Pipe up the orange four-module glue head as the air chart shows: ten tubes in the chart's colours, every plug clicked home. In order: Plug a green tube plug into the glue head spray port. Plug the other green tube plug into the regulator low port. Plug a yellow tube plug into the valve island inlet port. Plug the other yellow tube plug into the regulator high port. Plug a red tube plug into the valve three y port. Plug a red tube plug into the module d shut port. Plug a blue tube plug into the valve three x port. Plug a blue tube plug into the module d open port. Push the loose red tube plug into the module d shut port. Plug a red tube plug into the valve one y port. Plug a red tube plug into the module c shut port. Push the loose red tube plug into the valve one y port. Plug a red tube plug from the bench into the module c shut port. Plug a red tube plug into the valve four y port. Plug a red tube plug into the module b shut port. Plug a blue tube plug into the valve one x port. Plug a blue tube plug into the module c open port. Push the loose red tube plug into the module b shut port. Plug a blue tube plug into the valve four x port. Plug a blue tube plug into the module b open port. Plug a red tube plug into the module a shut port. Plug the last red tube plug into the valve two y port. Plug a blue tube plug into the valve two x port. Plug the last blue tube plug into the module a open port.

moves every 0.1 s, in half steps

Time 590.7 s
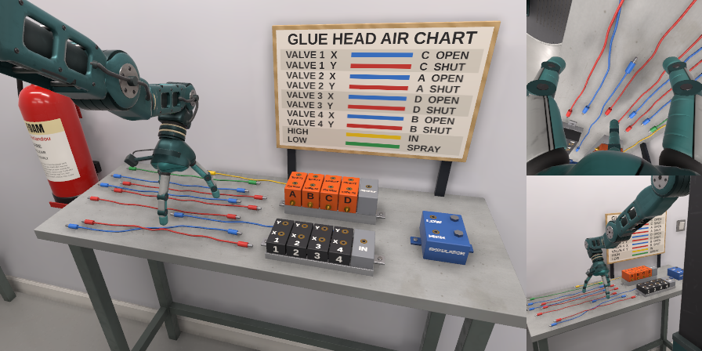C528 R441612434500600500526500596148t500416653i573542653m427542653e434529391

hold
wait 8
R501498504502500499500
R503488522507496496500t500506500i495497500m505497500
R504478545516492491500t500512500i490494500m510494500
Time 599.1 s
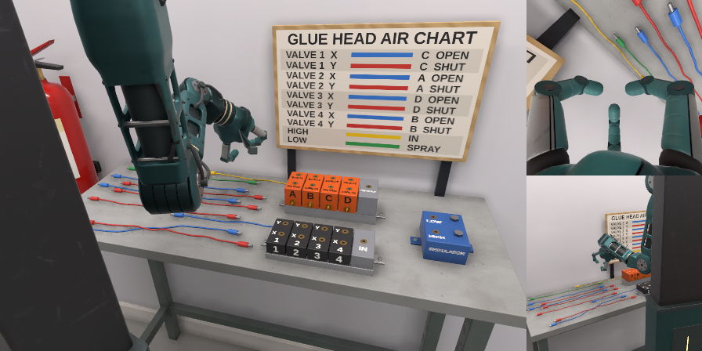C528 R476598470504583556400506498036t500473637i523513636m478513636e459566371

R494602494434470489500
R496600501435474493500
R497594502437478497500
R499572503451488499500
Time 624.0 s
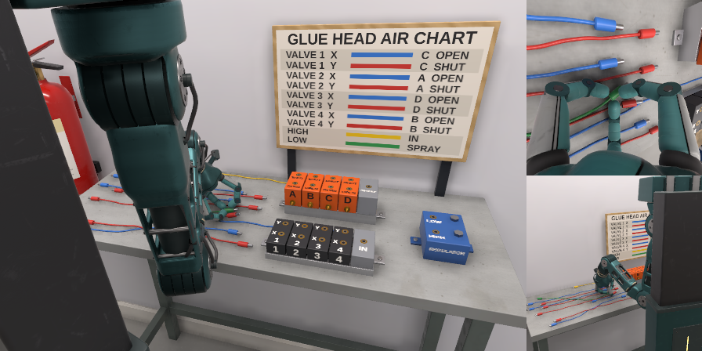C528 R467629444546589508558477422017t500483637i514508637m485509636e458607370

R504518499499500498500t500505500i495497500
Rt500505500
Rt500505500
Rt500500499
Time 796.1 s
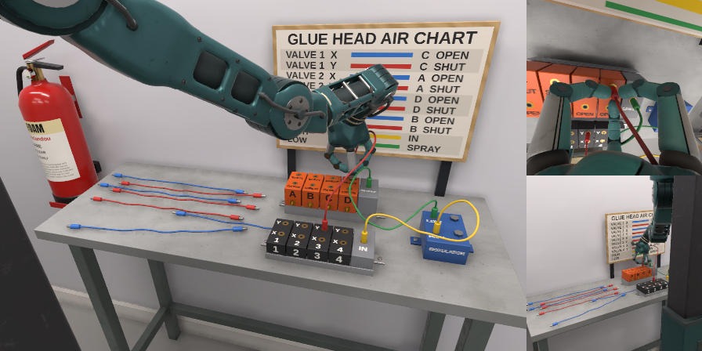C528 R546605446515599508580493441012t500487637i513507637m487508637e501542388

Rt500504500i495497500m505497500
Rt500500499i499499499m501500499
Rt500506496i492495494m508495494
Rt500511492i485492488m514492488
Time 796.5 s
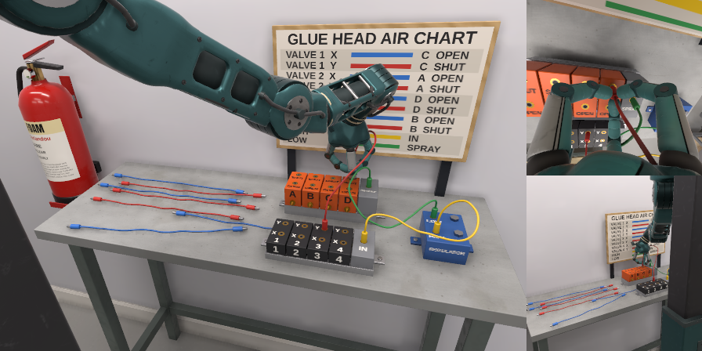C528 R546605446515599508580493441008t500488637i511506637m489507637e501542388

Rt500514490i482489485m518489485
Rt500510493i487492490m514492490
R500502500
R503506501
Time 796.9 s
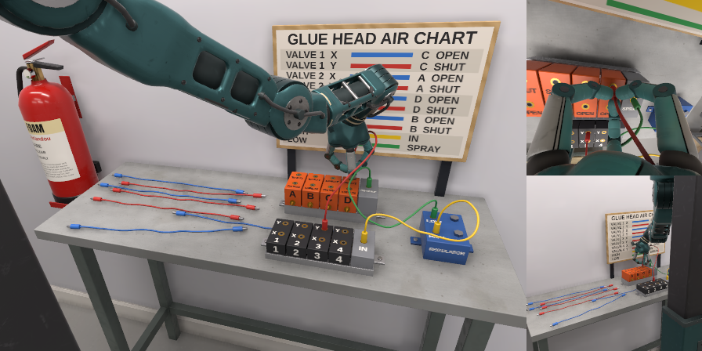C528 R546605446515599508580493441007t500489637i510506636m489506637e501542388

R503512501
R500516500t500511492i486492489m515491488
R500518500t500512491i484491487m517490486
R503522501t500513491i483490486m518490485
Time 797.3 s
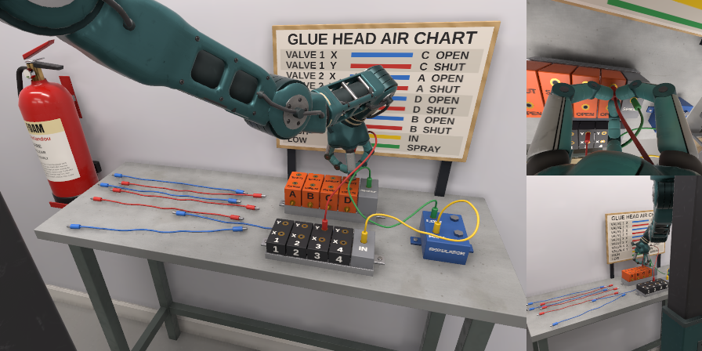C528 R546606446515598509580493441007t500489636i510506636m489506637e501542388

R503526501
R502528499
R502530499
R502528499
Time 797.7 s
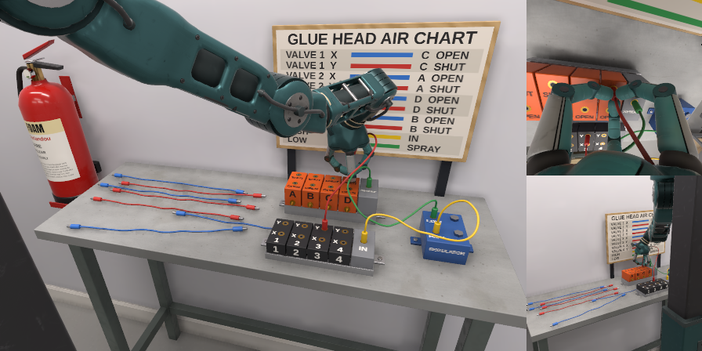C528 R546607446515598509580493441007t500489636i510506636m489507636e502541388

R502528499
hold
hold
R500516500t500515489i480489483m521488483
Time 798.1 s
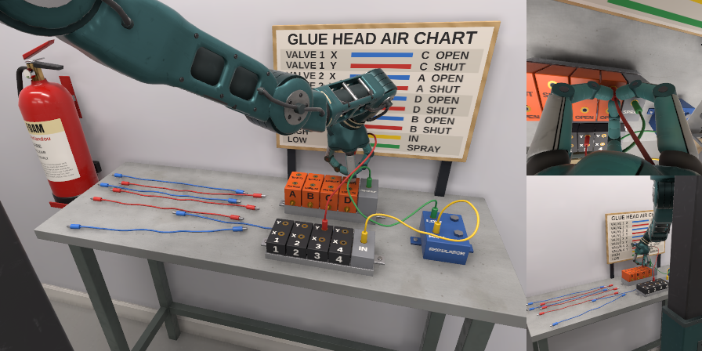C528 R546607446515598509580493441007t500489636i510506636m489507636e502540389

R500504500t500516488i479488481m522487481
R500502500t500510492i485491487m516491487
Rt500499497i498499495m503498495
R500502500t500490501i507504500m494503500
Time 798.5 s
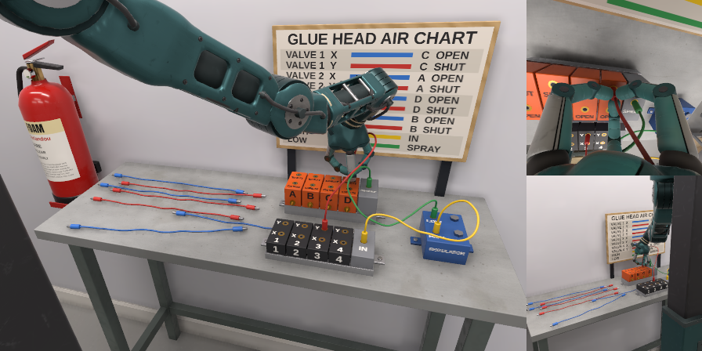C528 R546607446515599508580493441007t500489636i510506636m489506636e501542388

Rt500489502i509505501m492505501
Rt500489502i509505502m491505502
Rt500496500i505503501m495503501
Rt500500499i501501500m499501500
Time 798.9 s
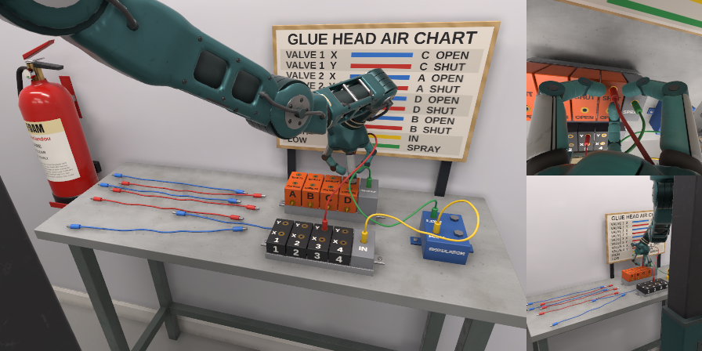C528 R546607446515599508580493441028t500477637i519511637m481511637e501542388

R500498500t500499500i501501500m499501500
R500490500t500493500i506503500m494503500
R499480498t500488502i511506503m489506503
R495464489t500487507i514508510m486508510
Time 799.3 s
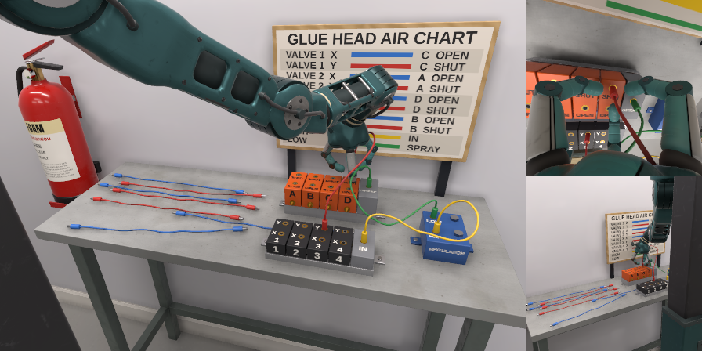C528 R546605446515599508580493441038t500472637i524514637m476514637e501542388

R494450481t500488511i512507511m488507511
R496438484
R497432493
R500430500t500498502
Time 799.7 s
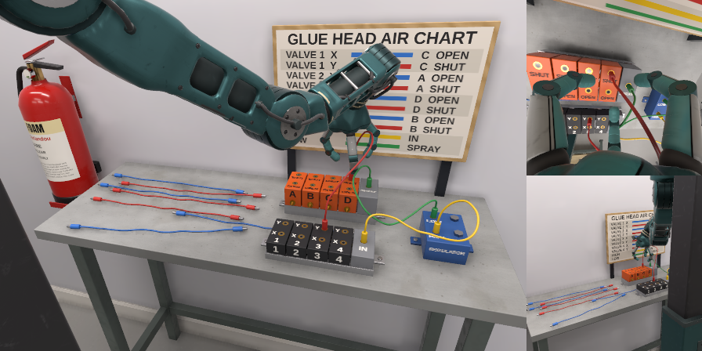C528 R545593443515598508580493441065t500460648i536521648m464521648e500545386

R496434502i500500501
R474450506t500500499
R446470512502500499500t500499500
R422488515508504494500
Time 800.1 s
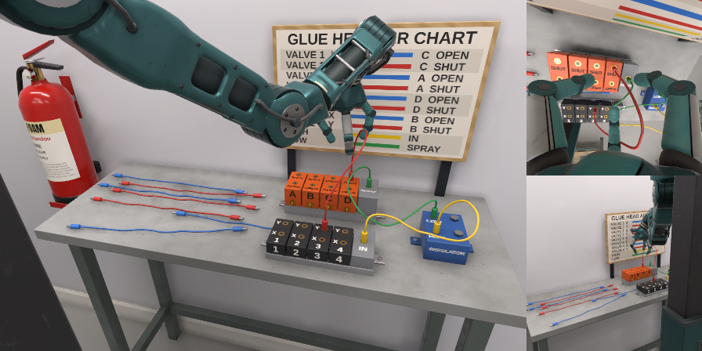C528 R540582444515598509580493441065t500459648i536521649m464521648e498546387

R409498516513506490500
R405506516512504493500
R413508515505502496500
R426506500500506496500
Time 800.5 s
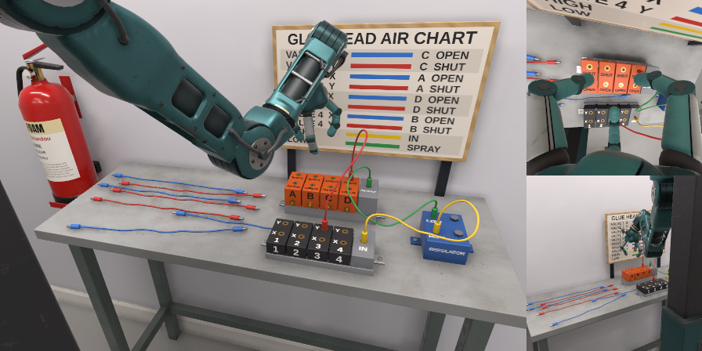C528 R521583448521596515578493438066t500458649i536521649m464521648e485558384

R437500483500512494500
R427500465499516492500
R411502457498518490500t500503497i498499496m503498496
R399510456499518487500t500507492i493496489m508496489
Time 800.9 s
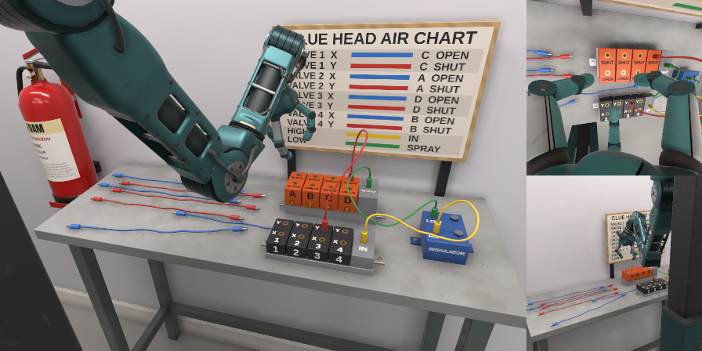C528 R506583442529595512570488430065t500459648i535520648m465520647e472566379

R399518456500518489500t500512488i490494488m510494489
R402528457498516490500t500511491i490494492m510495493
R407536459498516490500i491495497m509495497
R412548461498514490500i495497499m505497499
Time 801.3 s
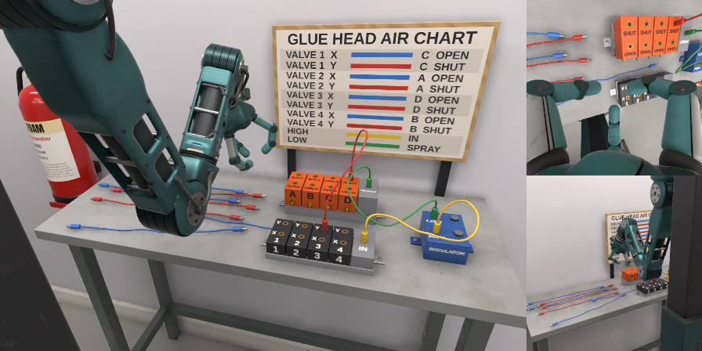C528 R485588433538592508560482422039t500472637i524514637m476514637e457574367

R419562462499514492500t500502499i495497499m505497499
R437580468499514492500t500503500i496497500m504498500
R452594474501514491500t500506500
R475602482499512492500t500503499i498499499m502499499
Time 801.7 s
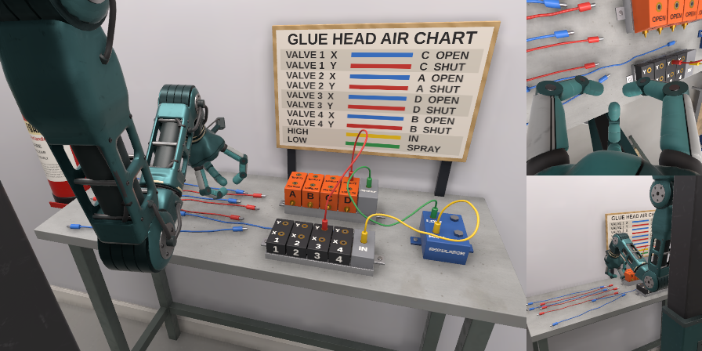C528 R472604426544590503550478416028t500475637i519511637m482511637e449578351

R493602488500510494500t500508496i491495494m509495494
R504584494t500503500i499500500m501500500
R507560497t500504498i493496496m507496496
R504530500t500499502i504502503m496502503
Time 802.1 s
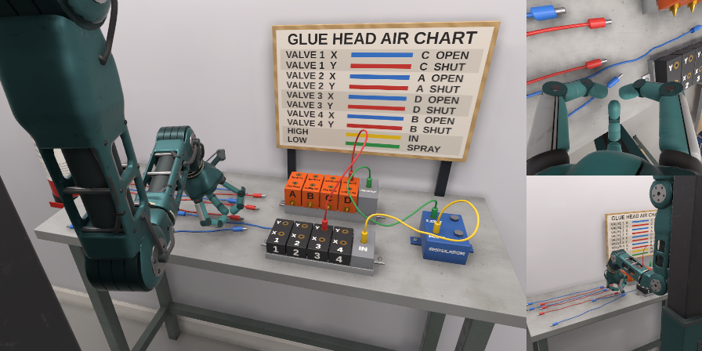C528 R472621424547588500545476414018t500481635i514508634m486508634e448578344

R502510499
hold
hold
R506514500t500501500i500500501m500500501
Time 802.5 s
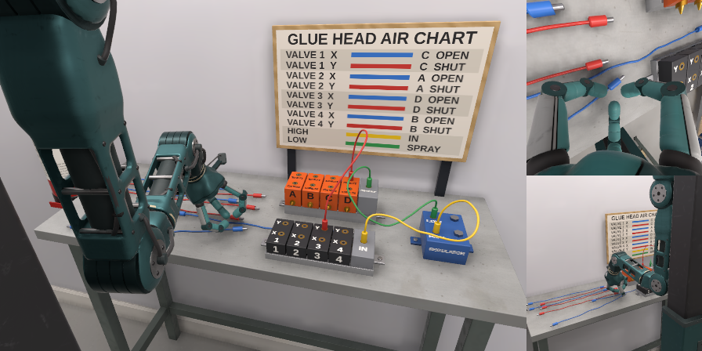C528 R472622424547588501546476414023t500480636i517510636m483510636e448578344

R513528499502498499500t500503499i497498498m503498498
R514530498t500501500i499499500m501499500
R513524499
R509520501
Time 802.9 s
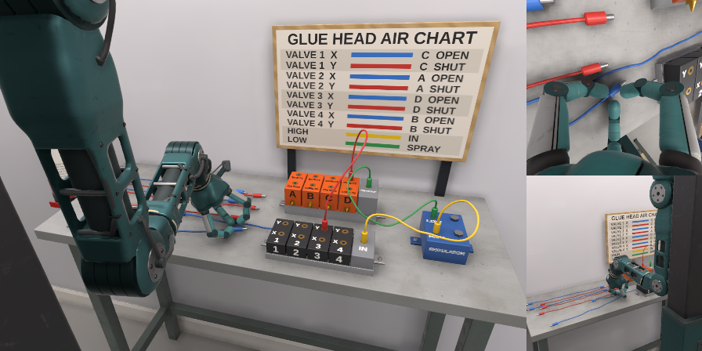C528 R474627424547588502546477414019t500482636i516509636m485509636e448578342

R504516500t500502501i498499501m502499501
R503514501t500504500i496498500m504498500
R504514498t500504501
Rt500504500i495497499m504498500
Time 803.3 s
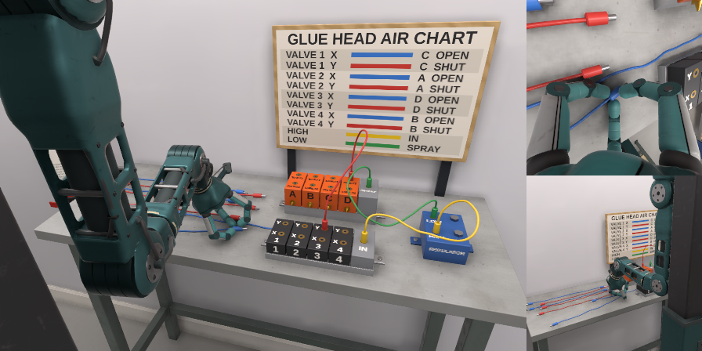C528 R475629424547588503547478414015t500484636i514508636m486508636e448578342

Rt500504501i496497500m499500500
Rt500504500
Rt500499500i496498500
R503514497i496498501
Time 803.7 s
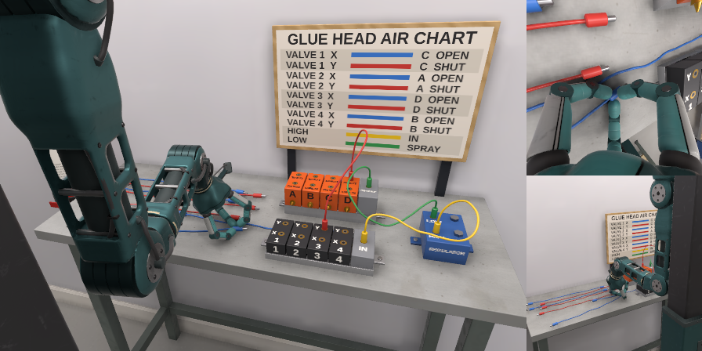C528 R475629424547588503547478414012t500487636i512507636m486508636e448578343

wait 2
Ri496498501
hold
Rt500501500i499499500m501499499
Rt500503499i497498499m504498498
Rt500504498i495497497m506497496
hold
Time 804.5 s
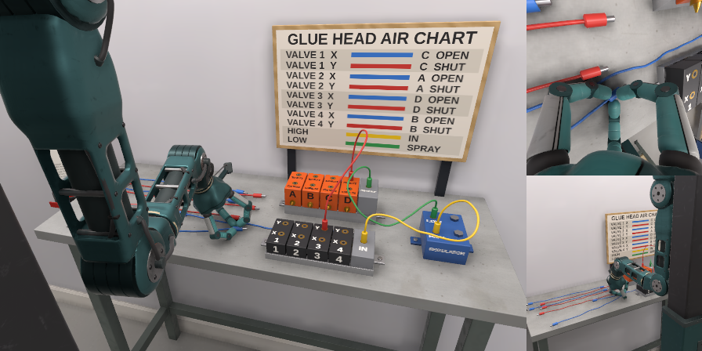C528 R475629424547588503547478414011t500487636i510506634m486508636e448578343

hold
R500506496t500503498i498499499m505497497
R500502496t500500499i502501502m503499499
R501500497t500493501i510506503m496502500
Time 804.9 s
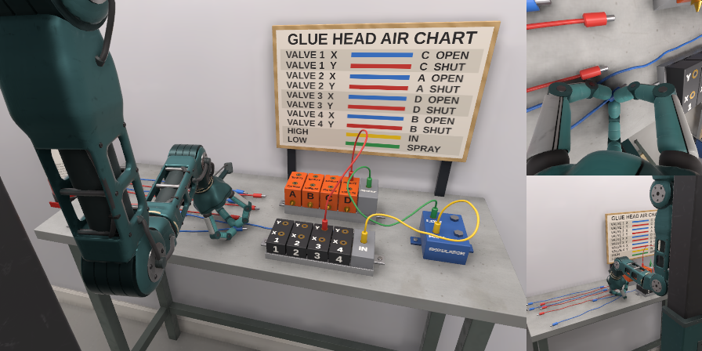C528 R475629424547588502547477414009t500486635i508505633m486508636e448578343

Rt500491502i512507504m495503501
Rt500490502i511506503m494504501
Rt500492502i505503502m496502501
Rt500494501i502501500
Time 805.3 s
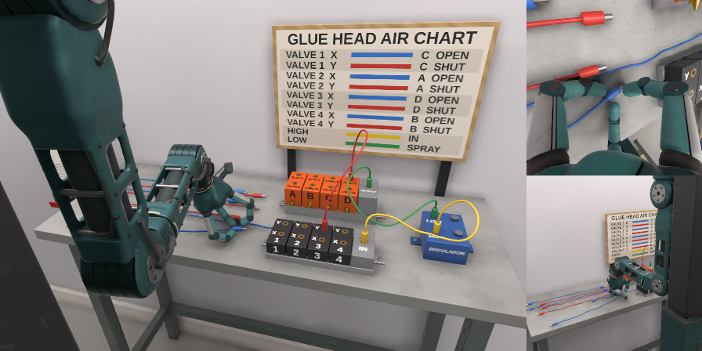C528 R475629424547588502546477414028t500478636i519511637m481511636e448578342

R498500501t500495501
R492490501
R486478502
R483470501t500499501
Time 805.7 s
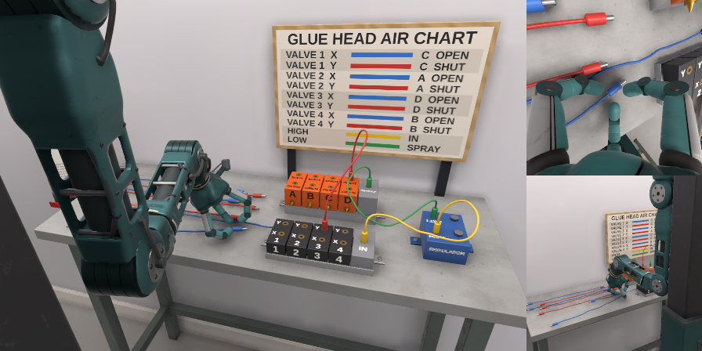C528 R473626424547588502546477414031t500474637i520511636m480511637e448578342

R483470501t500503500
R489480500
Rt500503499
hold
hold
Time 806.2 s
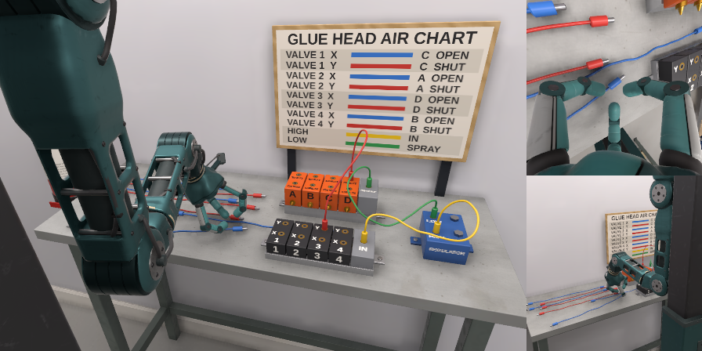C528 R472622424547588502546477414029t500477637i520511636m480511637e448578343

R507514497498504501500t500502500i499499500m501499500
R514526496499506503500t500502499i497498499m503498498
R514530498499504503500t500502500i498499500m502499500
R513526499m501499500
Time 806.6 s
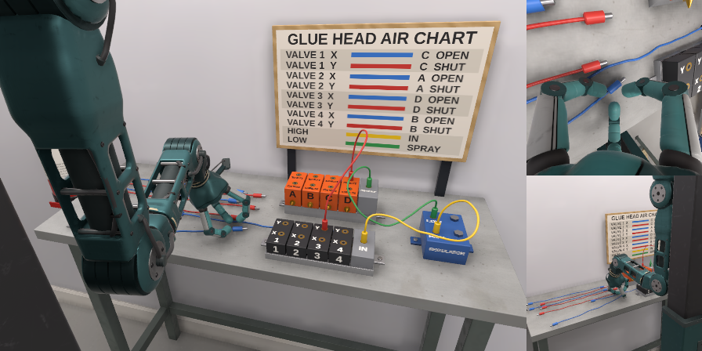C528 R474626423546589500544477413025t500479636i518510636m482510636e448578343

R508520499t500502499i497498499m503498499
R504516500t500504500i496498500m504498500
R502514499m504498500
R503514497t500504501i497498501m503498501
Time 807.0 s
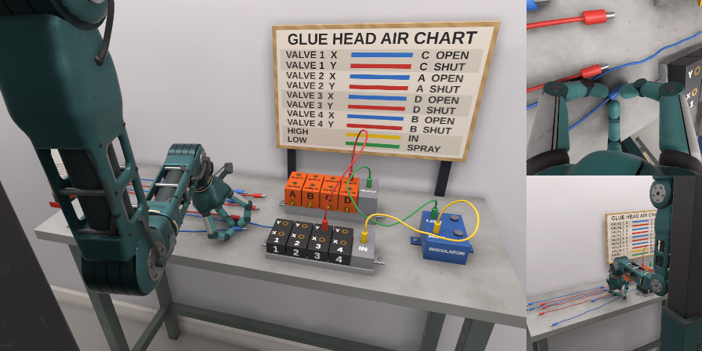C528 R474629424546589501545478413018t500482636i515508636m485508636e448578343

Rt500504501i496498501m504498501
Rm504498500
Rt500504500i496498500m499500500
Rt500505500i496498500
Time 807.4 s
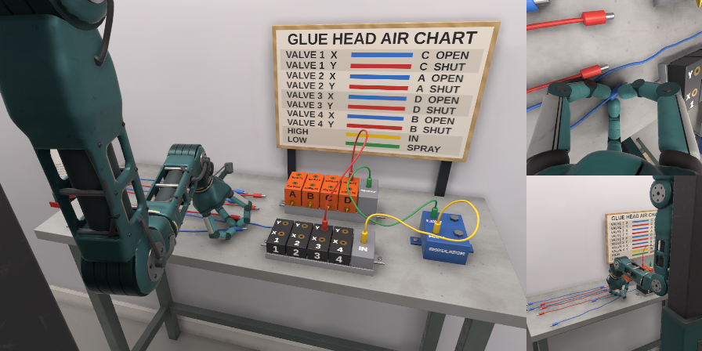C528 R475629424546589501545478413013t500485637i513508636m487507637e448578343

Rt500500499
Rt500499500i496498501
hold
hold
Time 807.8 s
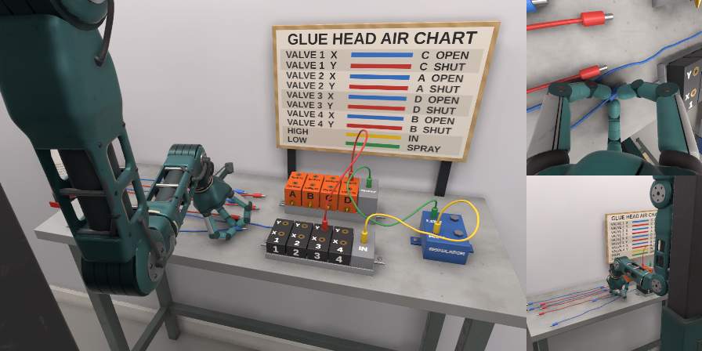C528 R475629424546589501545478413013t500486636i512507636m486508637e448578343

Ri496498501
Rt500501500i499499500m502499499
Rt500503498i497498498m504497497
Rt500505497i494497497m507496496
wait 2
R500500496
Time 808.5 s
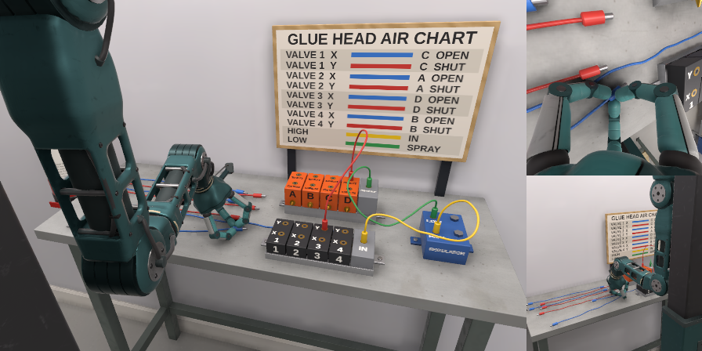C528 R475629424546589501545478413009t500486636i509505633m487507636e448578343

R500484496498500501500
R502462495507504501500
R507442495519508505500t500503498i500500501m504498497
R519420488533520517500
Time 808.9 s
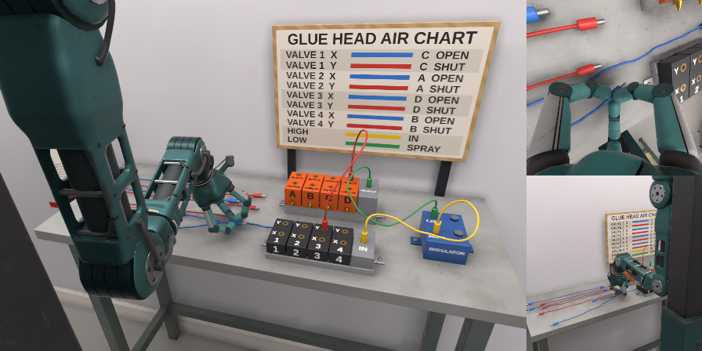C528 R475622423544590504543483411008t500486636i507504632m487507636e447578340

R534404482544532527500
R554406473545542531500t500504498m505497497
R571418468542548532500i499500500m505497496
R586438462536554535500t500505497m506497496
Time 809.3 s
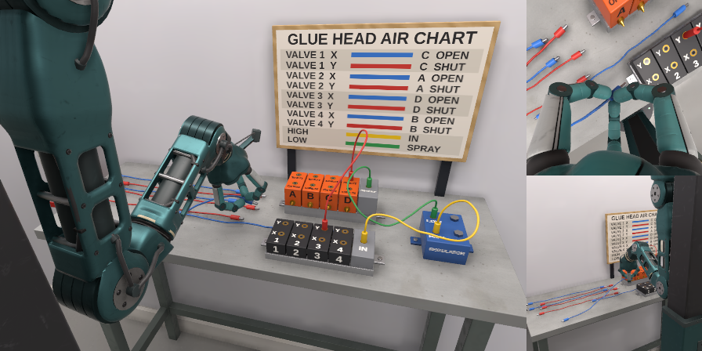C528 R485604419528593523516519403007t500486636i507504633m487507637e443578334

R594458456534556535500
R602478453533554538500
R603496450531552539500
R601514451529550544500t500504497m505497496
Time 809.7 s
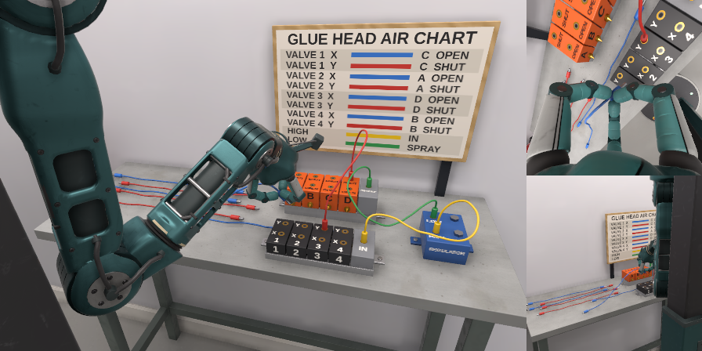C528 R505598409513592538471540413007t500487636i507504632m487507637e442578338

R593530457529546549500m506497496
R577544466531540554500
R559552471531532554500i500500501
R535550481523522545500i499500500
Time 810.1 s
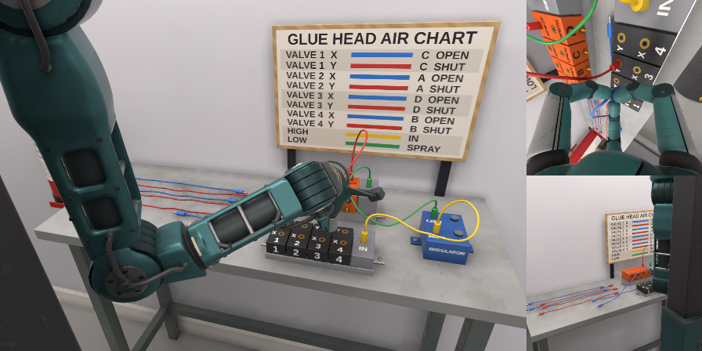C528 R521606402493582557433538436007t500487636i507504632m487507637e450578343

R518540490513514531500i500500501
R504522498504506516500t500503498i501501501m504498497
R500508500
hold
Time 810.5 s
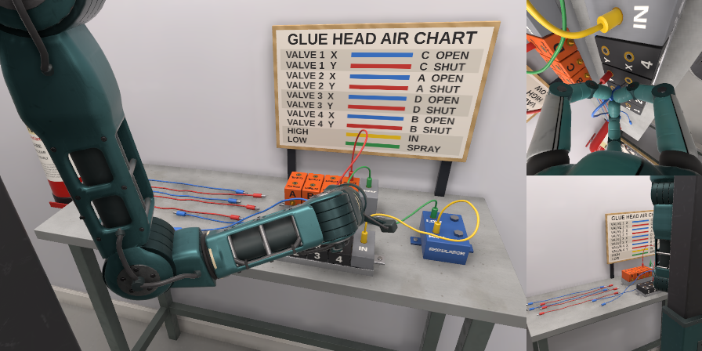C528 R523611401484577562425532442008t500487636i507504633m487507637e453578344

hold
hold
R500506500
R498514501
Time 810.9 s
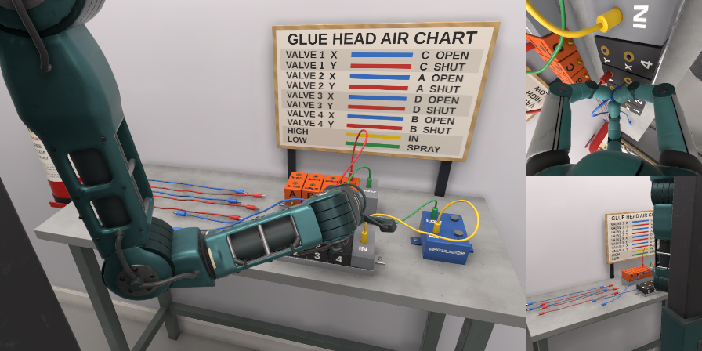C528 R522611401485577562425532442008t500487636i507504633m487507637e453578343

R494514502
R493508505
R493504505
R495504504
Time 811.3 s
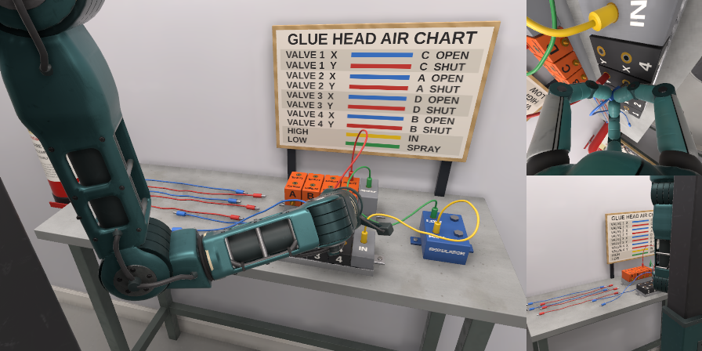C528 R521613402485577562425532442008t500487636i507504633m487508637e452578343

R494506502
R496506502
Ri500500502m505498497
hold
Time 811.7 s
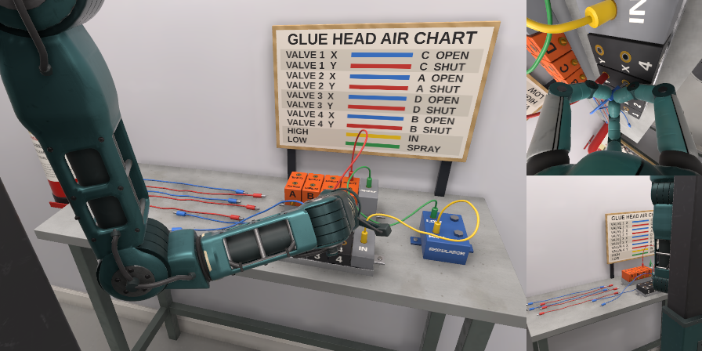C528 R521614402485577562425532442008t500486637i507504632m487508637e452578343

R501502497
R504502494i501501502
R505502491497500499500
R506502489493500499500t500504497i501501502m505498496
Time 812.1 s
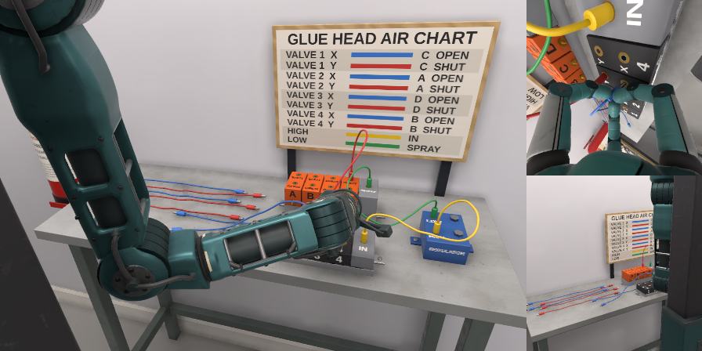C528 R521614402485577562425532442007t500486637i507504632m487507637e452578343

R506502489490500498500t500505497i500501502m506497496
R506502489488500498500i499500500m506497496
R504502490488500496500t500505497i498499499m506497496
R502502490488500496500m506497496
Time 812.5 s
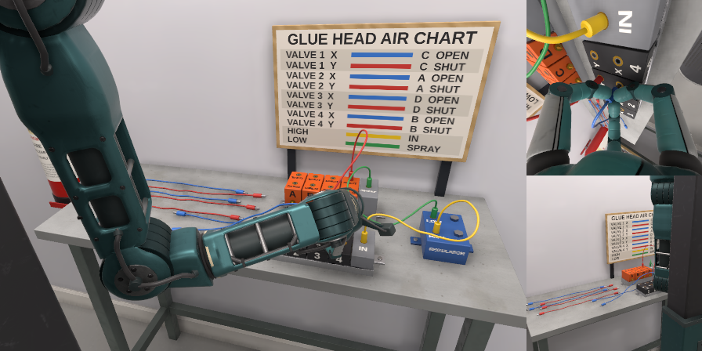C528 R522614399486582556425528440007t500487636i507504633m487507636e452578343

Rm506497496
R501502497
hold
hold
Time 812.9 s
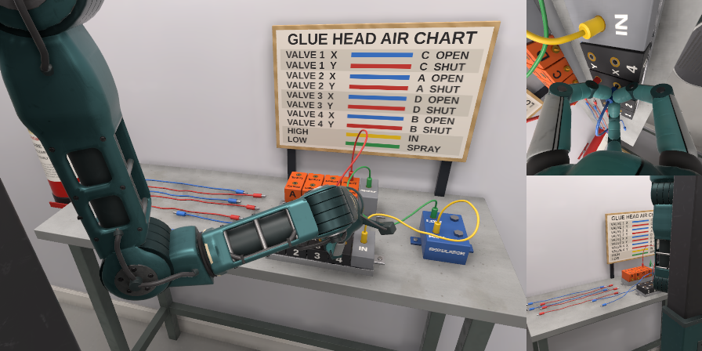C528 R522615398487584553426527439007t500487636i506503633m487507636e452578343

hold
hold
hold
R501504502488506503500t500508494i496498497m510495493
